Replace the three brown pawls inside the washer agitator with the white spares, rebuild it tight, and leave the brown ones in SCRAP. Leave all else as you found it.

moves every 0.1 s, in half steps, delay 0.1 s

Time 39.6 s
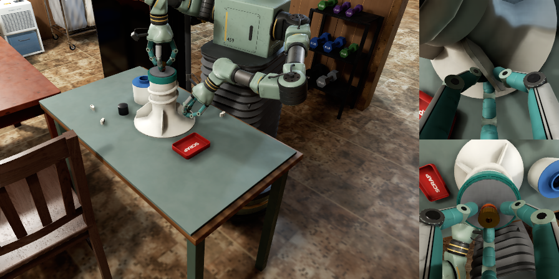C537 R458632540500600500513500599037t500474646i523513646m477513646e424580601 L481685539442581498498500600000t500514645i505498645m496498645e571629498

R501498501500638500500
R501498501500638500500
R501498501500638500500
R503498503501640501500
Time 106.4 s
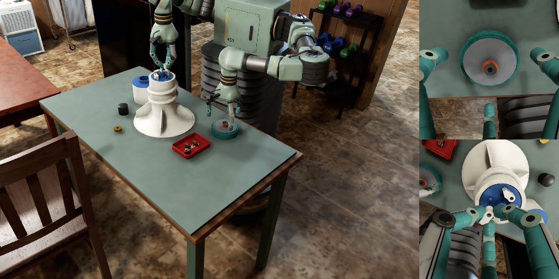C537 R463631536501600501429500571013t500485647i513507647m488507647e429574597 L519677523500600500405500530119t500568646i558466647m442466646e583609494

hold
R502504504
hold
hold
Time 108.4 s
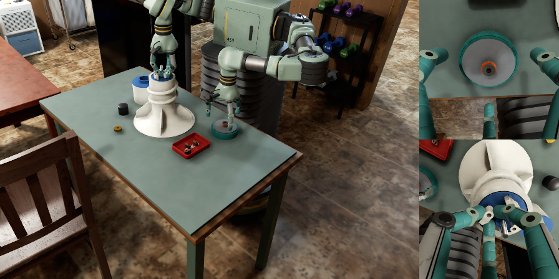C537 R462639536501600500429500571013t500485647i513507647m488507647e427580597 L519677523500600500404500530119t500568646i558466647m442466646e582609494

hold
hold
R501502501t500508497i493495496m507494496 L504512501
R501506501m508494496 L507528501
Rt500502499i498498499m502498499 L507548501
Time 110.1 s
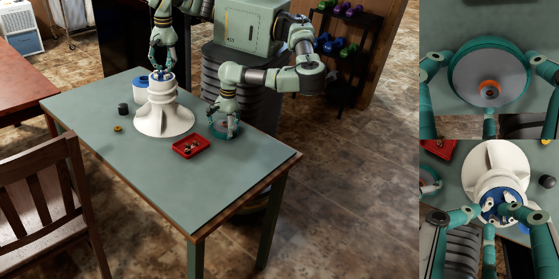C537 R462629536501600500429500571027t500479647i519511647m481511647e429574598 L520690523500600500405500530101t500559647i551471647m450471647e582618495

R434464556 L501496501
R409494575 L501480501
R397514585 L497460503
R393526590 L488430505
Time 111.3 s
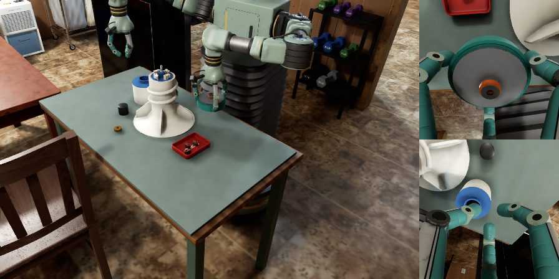C537 R415637572501600500429500571027t500479647i518511647m482511647e411582641 L504659527500600500405500530101t500559647i551471647m450471647e569599497

R438518554 L428404521
R464510532 L428404521
R484502515 L429404522i482511499m519513499
L430406521e433446548
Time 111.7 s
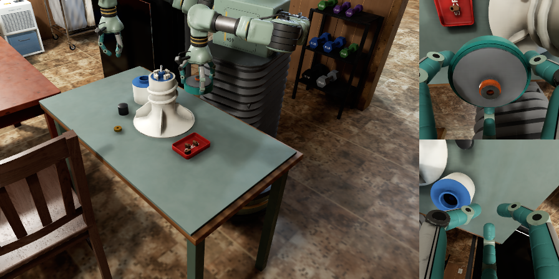C537 R404640581501600501429500571027t500479647i518511647m482511647e409586650 L491644531500600500405500530101t500559647i551471647m450471647e557588503

L433408521
L443422519
L456436517
L475460510
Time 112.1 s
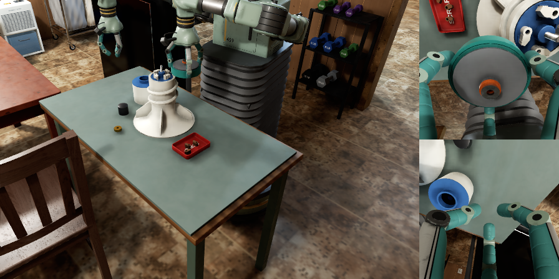C537 R404640581501600501429500571027t500479647i518511647m482511647e409586651 L480630534500600500405500530101t500559647i551471647m449472647e547579510

hold
L500492500
hold
hold
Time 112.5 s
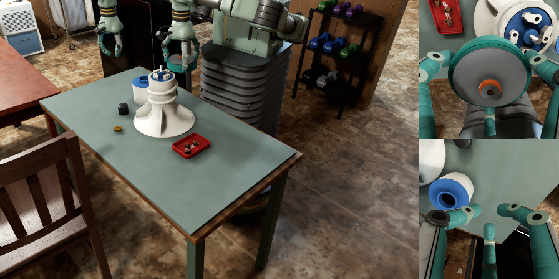C537 R404640581500600501429500571027t500479647i518511647m482511647e409586651 L477627535500600500405500530101t500559647i551471647m449472647e545576514

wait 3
R506496500
L506498500
hold
hold
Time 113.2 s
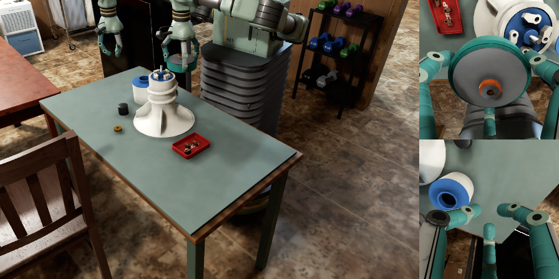C537 R404640581501600501429500571027t500479647i518511647m482511647e409586651 L477627535500600500405500530101t500559647i551471647m449472647e545576514

hold
hold
L485492508
L462486512i482511499m518514499
L435480522
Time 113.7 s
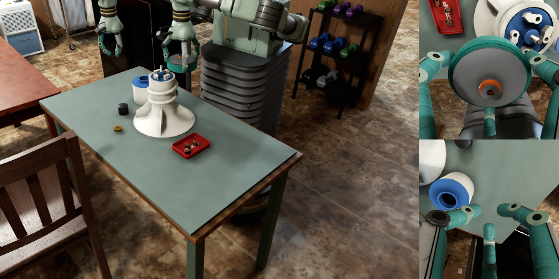C537 R404640581501600501429500571027t500479647i518511647m482511647e409586651 L477627535500600500405500530101t500559647i551471647m449472647e544576514

L418480526
L417494527
L426510523
L451534515
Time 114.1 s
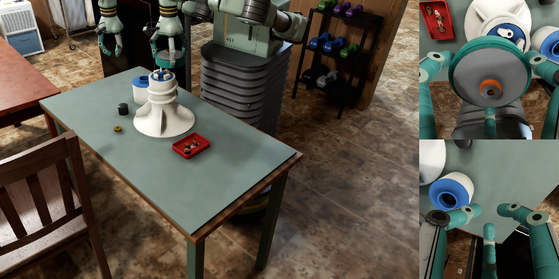C537 R404640581501600501429500571027t500479647i518511647m482511647e409586651 L465624538501600500405500530101t500560647i550471647m449472647e533574522

L476550508
L495550503
L503540500
L503528500
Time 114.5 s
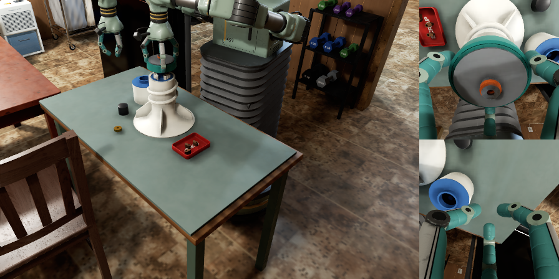C537 R404640581501600501429500571027t500479647i518511647m482511647e409586651 L458631540500600500405500530101t500560647i550471647m449472647e527579525

L504520501i483512499m519513499
L503512503
hold
hold
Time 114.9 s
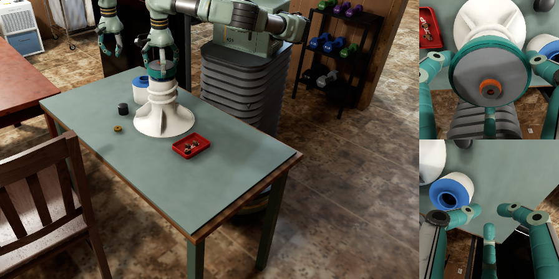C537 R404640581501600501429500571027t500479647i518511647m482511647e409586651 L458636540500600500405500530101t500560647i550472647m449472647e527582524

hold
L503502500
L503508500
L503514500
L503516500501500501500
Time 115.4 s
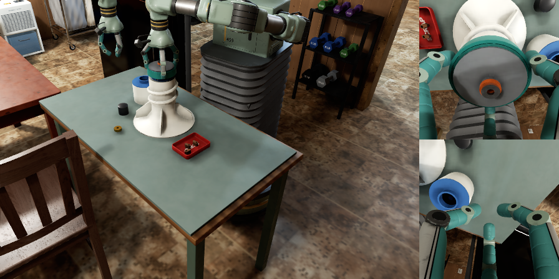C537 R404640581501600501429500571027t500479647i518511647m482511647e409586651 L458637540500600500405500530101t500560647i550472647m449472647e527582524

L503516500
L503514500
L503514500
L503512500
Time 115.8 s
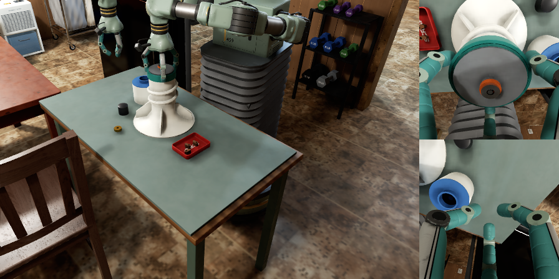C537 R404640581501600501429500571027t500479647i518511647m482511647e409586651 L458640540500600501405499530101t500560647i550472647m449472647e527584523

L504508501
hold
hold
hold
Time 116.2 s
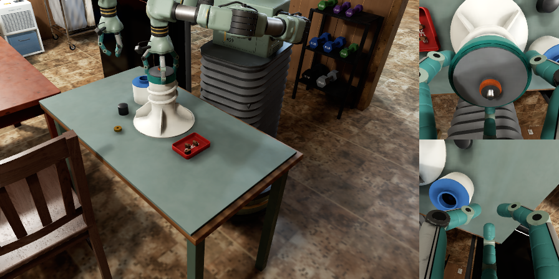C537 R404640581501600501429500571027t500479647i518511647m482511647e409586651 L458642540500600501405499530101t500560647i550472647m449472647e527585522

R506508481500494500500t500496500i504502500m497502500 Lt500487500i487509500m514510500
R509520460500488500500t500493500i506503500m494503500 Lt500496500i496503500m505503500
R514536430499478501500 Lt500501500i501500500m499500500
R517548408499470501500 L503500500t500502500i502499500m498499500
